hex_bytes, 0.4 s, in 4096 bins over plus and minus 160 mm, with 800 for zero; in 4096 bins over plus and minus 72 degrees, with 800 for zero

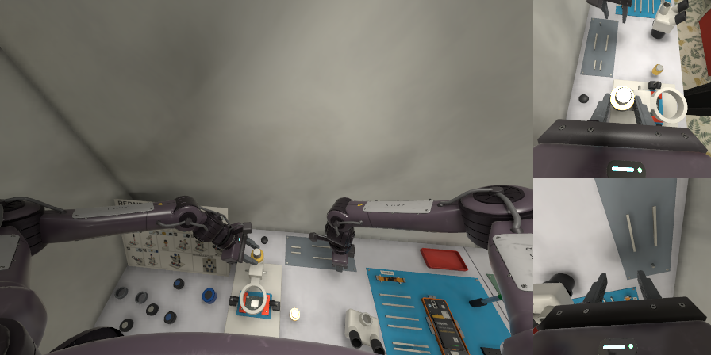R 273 744 255, 25 97 -6, 26 0 97, 55. L -40 650 243, 58 82 -6, -9 -1 -100, 40. Base. Head 5 48. Camera 837, 0 74 67, 100 0 0

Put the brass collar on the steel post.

80480080680080080087F7ED7FF816804802802800800800800800800
